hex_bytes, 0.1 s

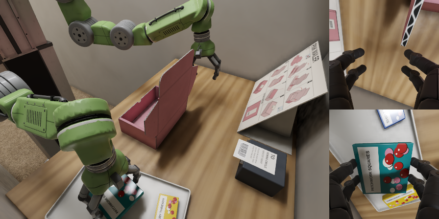R -117 452 177, 0 100 0, 66 0 75, 93, tips 18 -56 147, 18 54 147, -18 54 147, -18 -56 147. L 184 386 643, 23 97 -8, -90 24 36, 73, tips 18 44 146, 18 -45 146, -18 -44 147, -18 44 146. Base. Camera 1318, 2 68 73, 100 -3 0

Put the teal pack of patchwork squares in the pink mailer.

87D8417C18028047E560B8008008008008008008008008008008008008008008008008008006C0800800800800800800800800800800800800800800800
